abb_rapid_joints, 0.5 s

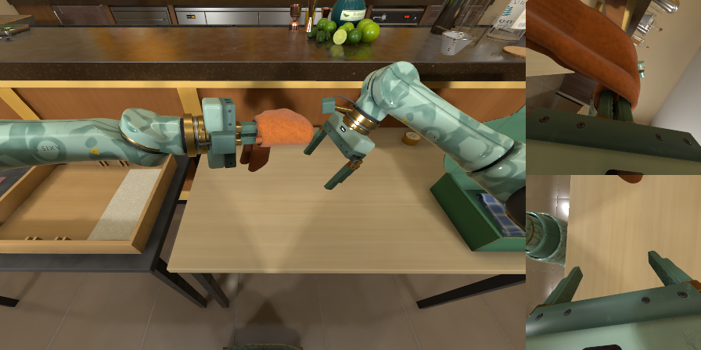R joints 77 39 -59 92 131 -110 -20, 521 -139 174, -12 46 -88, 96 26 0, 110. L joints 102 46 -99 121 3 0 -174, 483 -20 306, 26 -96 -14, 26 -7 96, 5. Torso joints 259. Base. Head 0 49. Camera 178 0 531, 66 0 -75, 0 -100 0
T_ROB_R: MoveAbsJ [77.4,38.8,-58.7,92.5,131.1,-109.6,-20.5], vmax, fine, tool0;
T_ROB_R: g_MoveTo 110.0;
T_ROB_L: MoveAbsJ [101.9,46.2,-99.4,120.8,3.4,0.0,-173.8], vmax, fine, tool0;
T_ROB_L: g_MoveTo 5.1;
Set_torso [258.9];
Set_base [0.0,0.0,0.0];
Set_head [-0.1,48.6];

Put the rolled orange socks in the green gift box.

T_ROB_L: MoveAbsJ [107.2,43.0,-108.7,119.4,-52.0,0.1,-174.5], vmax, fine, tool0;
T_ROB_L: g_MoveTo 0.0;
Set_base [0.0,0.2,0.0];
